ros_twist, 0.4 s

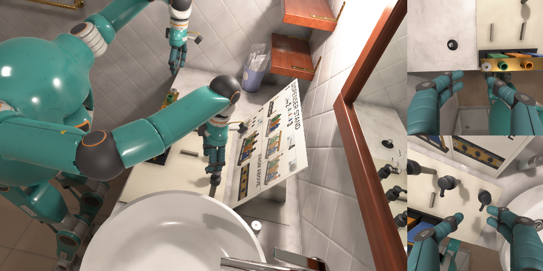R 573 -84 169, -1 0 -100, 42 -91 -1, 41, tips 0 -30 145, 12 28 146, -12 29 147. L 383 274 227, 1 -1 -100, -7 -100 1, 42, tips 0 30 146, 12 -29 147, -12 -29 146. Base. Camera 583 -647 773, -5 73 -68, 98 18 12

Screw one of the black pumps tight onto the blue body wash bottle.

right_twist: {linear: {x: 0.058, y: -0.026, z: -0.022}, angular: {x: -0.01, y: -0.01, z: 0.73}}
right_gripper: {position: 0.041}
right_thumb: {thumb_x: 0.000, thumb_y: 0.000, thumb_z: 0.000}
right_index: {index_x: 0.000, index_y: 0.000, index_z: 0.000}
right_middle: {middle_x: 0.000, middle_y: 0.000, middle_z: 0.000}
left_twist: {linear: {x: -0.001, y: 0.014, z: -0.002}, angular: {x: 0.00, y: 0.00, z: 0.55}}
left_gripper: {position: 0.042}
left_thumb: {thumb_x: 0.000, thumb_y: 0.000, thumb_z: 0.000}
left_index: {index_x: 0.000, index_y: 0.000, index_z: 0.000}
left_middle: {middle_x: 0.000, middle_y: 0.000, middle_z: 0.000}
cmd_vel: {linear: {x: 0.000, y: 0.000}, angular: {z: 0.000}}
